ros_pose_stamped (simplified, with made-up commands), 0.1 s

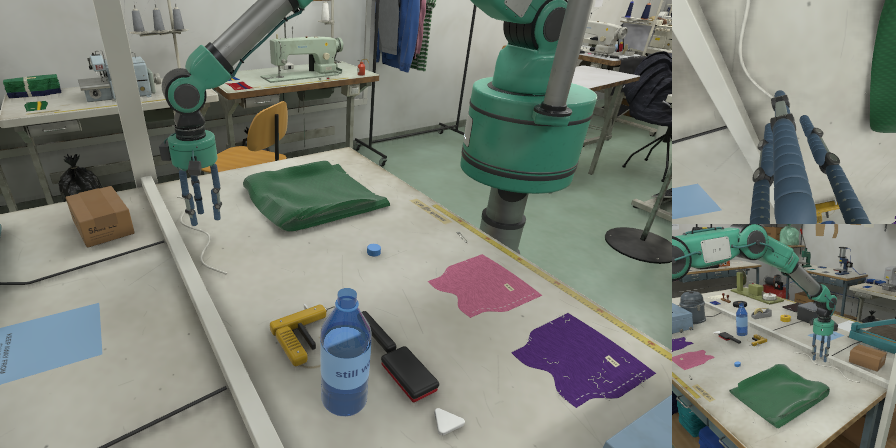R 758 611 52, 0 0 -100, -26 -97 0, 48. Camera 191 1449 595, 23 -83 -51, -96 -27 1
pose: {position: {x: 0.7576, y: 0.6110, z: 0.0519}, orientation: {x: 0.991, y: -0.131, z: 0.000, w: 0.001}}
gripper: {position: 0.0484}

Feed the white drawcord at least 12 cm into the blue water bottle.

pose: {position: {x: 0.7578, y: 0.6106, z: 0.0484}, orientation: {x: 0.991, y: -0.131, z: 0.000, w: 0.001}}
